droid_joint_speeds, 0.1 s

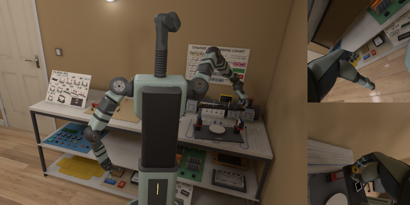R joints 129 22 -39 88 26 -51 93, 310 -600 1009, 1 -1 -100, -90 -44 0, 20, tips 13 23 104, 20 55 105, 6 56 105, -9 36 47. L joints 154 146 -44 65 -26 -1 -131, 167 303 527, 1 -2 -100, -100 0 -1, 81, tips 13 10 103, 18 -89 104, 3 -90 105, -11 -90 102. Torso joints 783. Base. Camera -1050 79 1620, 91 -4 -40, -3 -100 3

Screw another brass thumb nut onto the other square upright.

[-0.44, 0.59, 0.23, -1.27, 0.49, -1.62, 0.98, 0.94, 0.000, 0.000, 0.000, 0.000, 0.000, 0.000, 0.000, 0.000, 0.000, 0.000, 0.000, 0.000, 0.00, 0.00, 0.00, 0.00, 0.00, 0.00, 0.00, 0.00, 0.000, 0.000, 0.000, 0.000, 0.000, 0.000, 0.000, 0.000, 0.000, 0.000, 0.000, 0.000, 0.000, 0.000, 0.000, 0.00]
